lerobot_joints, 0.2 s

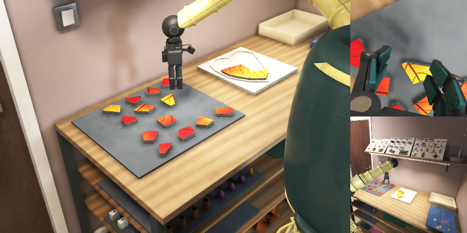R joints 117 25 46 93 -61 -60 1, 795 -99 87, -2 2 -100, -76 65 3, 68. Torso joints 596. Base. Camera -217 861 855, 60 -57 -56, -70 -71 -3
{"j1.pos": 117.4, "j2.pos": 24.7, "j3.pos": 46.3, "j4.pos": 93.2, "j5.pos": -61.3, "j6.pos": -60.3, "j7.pos": 1.4, "grip.pos": 61, "t1.pos": 595.9, "forward.pos": 0.0, "left.pos": 0.0, "turn_left.pos": 0.0}

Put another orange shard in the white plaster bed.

{"j1.pos": 116.3, "j2.pos": 18.6, "j3.pos": 47.5, "j4.pos": 90.0, "j5.pos": -59.7, "j6.pos": -59.6, "j7.pos": 8.5, "grip.pos": 61, "t1.pos": 595.2, "forward.pos": 0.0, "left.pos": 0.0, "turn_left.pos": 0.0}
